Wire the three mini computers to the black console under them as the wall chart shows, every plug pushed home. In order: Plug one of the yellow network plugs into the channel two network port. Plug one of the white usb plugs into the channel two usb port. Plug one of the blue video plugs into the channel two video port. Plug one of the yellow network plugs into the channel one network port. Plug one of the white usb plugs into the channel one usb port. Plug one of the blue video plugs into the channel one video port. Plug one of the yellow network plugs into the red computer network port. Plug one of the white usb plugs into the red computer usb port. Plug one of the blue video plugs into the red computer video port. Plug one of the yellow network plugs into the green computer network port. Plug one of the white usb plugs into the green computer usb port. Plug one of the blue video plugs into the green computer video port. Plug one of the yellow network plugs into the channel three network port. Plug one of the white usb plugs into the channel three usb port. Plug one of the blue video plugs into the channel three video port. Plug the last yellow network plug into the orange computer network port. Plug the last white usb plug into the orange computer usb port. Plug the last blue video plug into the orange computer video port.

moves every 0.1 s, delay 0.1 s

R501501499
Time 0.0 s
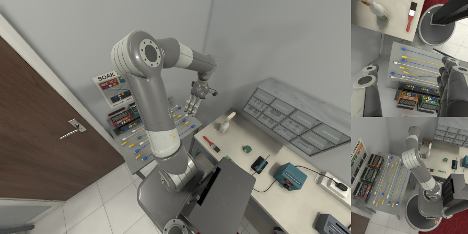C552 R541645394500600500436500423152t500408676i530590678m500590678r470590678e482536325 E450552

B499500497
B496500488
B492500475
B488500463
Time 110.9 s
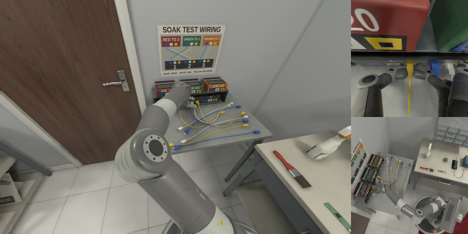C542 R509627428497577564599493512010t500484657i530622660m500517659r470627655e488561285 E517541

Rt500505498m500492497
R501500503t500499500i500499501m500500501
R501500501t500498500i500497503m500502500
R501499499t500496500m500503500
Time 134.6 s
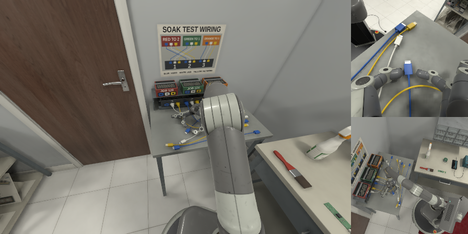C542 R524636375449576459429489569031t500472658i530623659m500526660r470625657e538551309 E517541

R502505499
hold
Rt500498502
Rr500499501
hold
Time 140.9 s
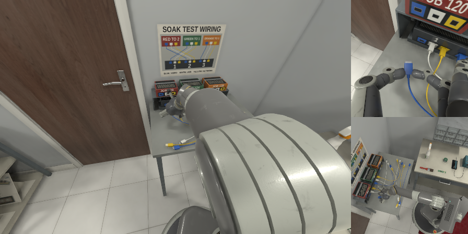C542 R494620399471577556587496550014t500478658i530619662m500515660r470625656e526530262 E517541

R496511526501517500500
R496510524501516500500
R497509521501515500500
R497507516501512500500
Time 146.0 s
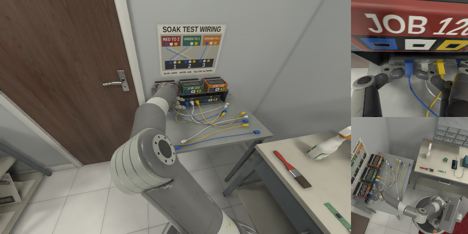C542 R490626423495577563599497513027t500474658i530623659m500524659r470625656e492553278 E517541

R504490494500501500500i500502498m500502502
R507486492500502500500
R514483489501504500500i500499501m500497500
R524483486501506500500i500499501m500497499e489510501
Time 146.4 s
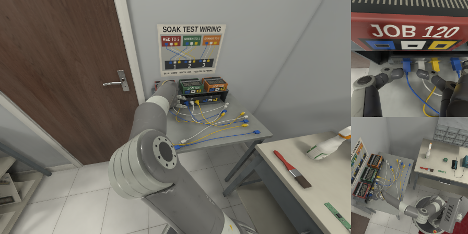C542 R492622421496578563599496511029t500475658i530625656m500527661r470625656e493552275 E517541

R533485485500508499500m500497499
R540489487500510499500
R545492490501511499500
R547494491500511499500
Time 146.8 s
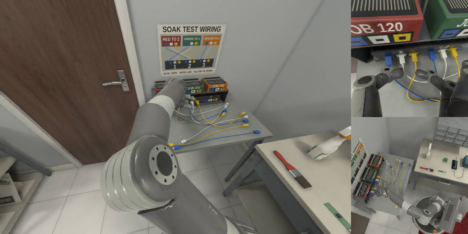C542 R508617415505577563600496497026t500475658i530625657m500524661r470625656e493550270 E517541

R548496493500512499500
R548497495500512499500
R548498495500511498500
R548498495500511498500
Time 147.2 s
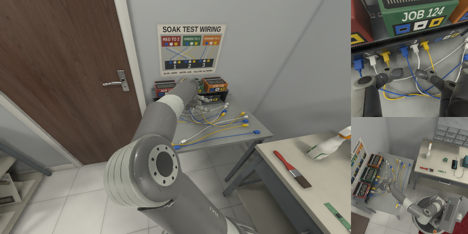C542 R529615413517577561598495480026t500475658i530625657m500523661r470625656e493550271 E517541

R548498496500511499500
R547499496500511499500
R548500497500512499500
R548500497501512499500
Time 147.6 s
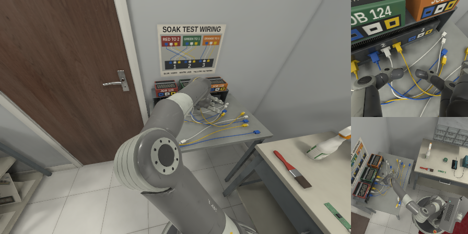C542 R550615411528577557593493463026t500475658i530625657m500523661r470625656e494551277 E517541

R548501497500511499500
R548502497500511499500
R548502497500511499500
R548502497500511498500
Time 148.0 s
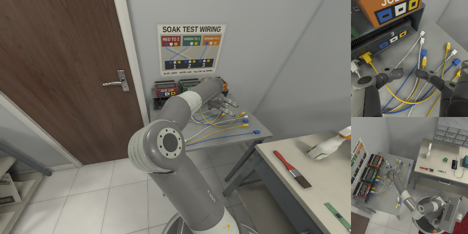C542 R572616411538577551585493448026t500475658i530625657m500523661r470625656e496554286 E517541

R548503498500511499500
R547505498500511499500
R548506498500511499500
R546507498500511499500
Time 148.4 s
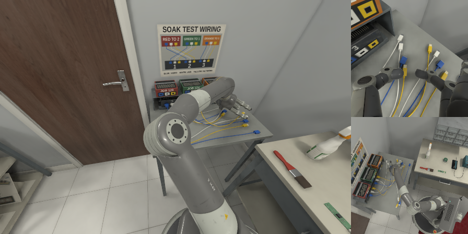C542 R593618410548577543574491434026t500475658i530625657m500523661r470625656e501559298 E517541

R544509498500511499500
R540510498500510499500e507531533
R533511498501508499500e506530529
R525512499501507499500
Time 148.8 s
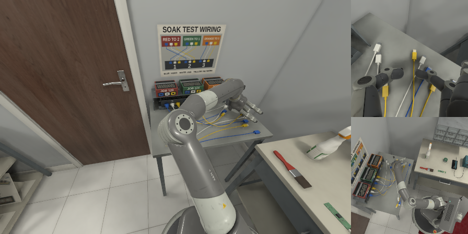C542 R612622409554577534563490423026t500475658i530625657m500523661r470625656e508566310 E517541

R518511498500505499500
R512510498500503500500
R507506498500502500500
R503503499
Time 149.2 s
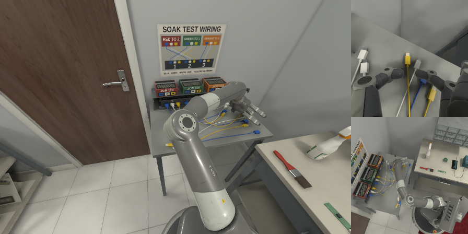C542 R619627409557576530557489418026t500475658i530625657m500523661r470625656e511571316 E517541

R502502499
hold
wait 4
R501501499
hold
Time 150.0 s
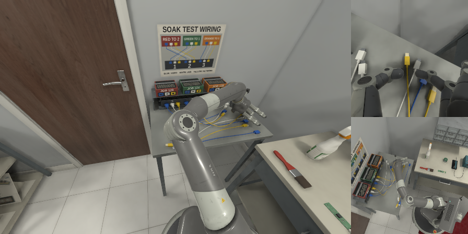C542 R620628409557576530557489418026t500475658i530625657m500523661r470625656e512572317 E517541

hold
hold
R504501501
R508503504
R515505509
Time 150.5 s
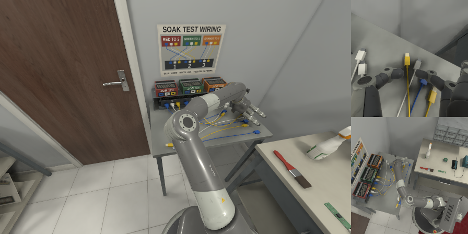C542 R620628410557576530557489418026t500475658i530625657m500523661r470625656e512572318 E517541

R520506513501499500500
R522508514
R521509513501499500500
R515511509
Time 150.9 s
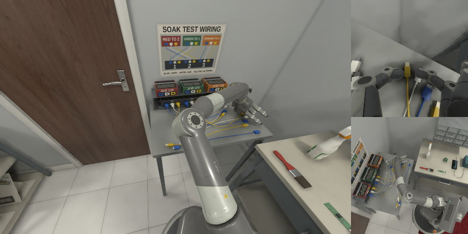C542 R628630416557576530557489418026t500475658i530625657m500523661r470625656e520575323 E517541

R509511505501499500500
R504508502
R501506498
R498503495
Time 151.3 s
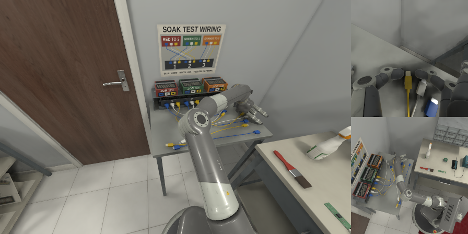C542 R632635419557576531558490419026t500475658i530625657m500523661r470625656e524578326 E517541

R495500494
R491500491
R489500489
R490501490
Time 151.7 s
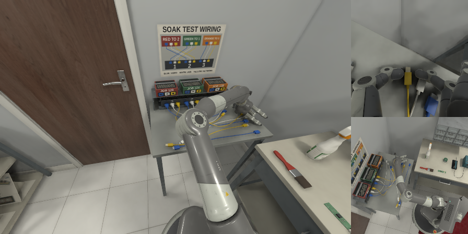C542 R629636416557576531558490419026t500475658i530625657m500523661r470625656e520576323 E517541

R493503492
R497505496
R500506499
Rm500501500
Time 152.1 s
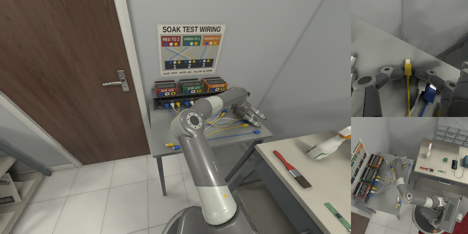C542 R627636414557576531558490419026t500475658i530625657m500523660r470625656e518575322 E517541

hold
Rt500499501
hold
Rt500503501m500496501
Rt500504500m500496500
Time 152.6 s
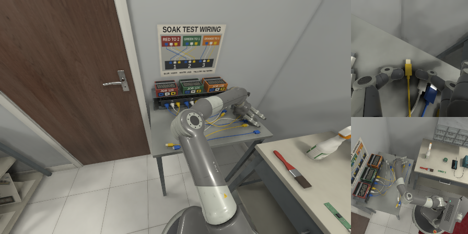C542 R627636414557576531558490419025t500475657i530625657m500524660r470625656e518575322 E517541

Rm500495500
Rt500503500m500495500
R501505498500500500500t500503500m500495500
Rm500495500
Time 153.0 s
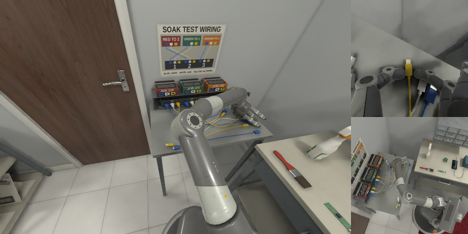C542 R627636414557576531558490419017t500479657i530625657m500519660r470625656e518575322 E517541

Rt500503501m500495500
Rt500501500m500495498r500499501
Rt500508496i500494505m500484491r500496504
Rt500514491i500493506m500475483r500492507
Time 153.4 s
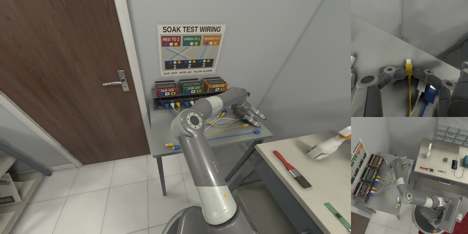C542 R627636414557576531558489419013t500481658i530625657m500517661r470625656e518575322 E517541

R501504499t500516490i500492506m500473482r500491507
Rt500518490i500492506m500473483r500491507
Ri500492506
Ri500492505r500492506
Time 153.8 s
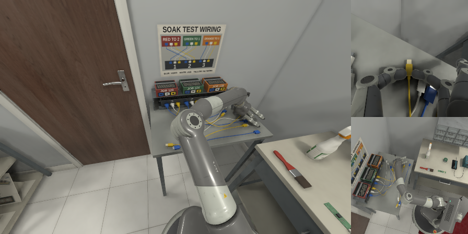C542 R627636414558576531558489419010t500482657i530616664m500515659r470622659e518576323 E517541

Rt500518489i500492505
Ri500509493r500505495
Ri500516489r500509491
Rr500510491
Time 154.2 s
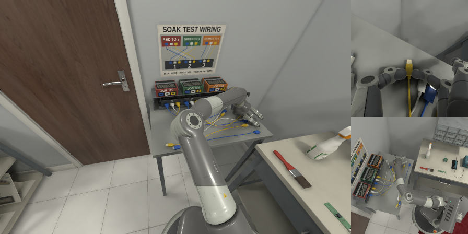C542 R627636414558576531558488419010t500482657i530613666m500515659r470623658e518576323 E517541

Ri500509492m500472482r500504497
Rr500498502
Rr500495505
hold
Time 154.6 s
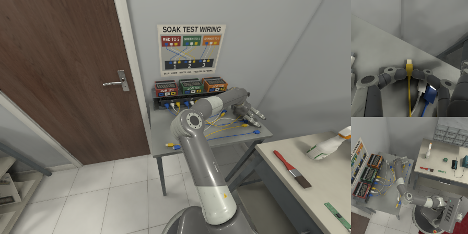C542 R627636414557576531558490419010t500482657i530625657m500515659r470629653e518575322 E517541

hold
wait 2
R501502499
R500498499
R497490497500498500500
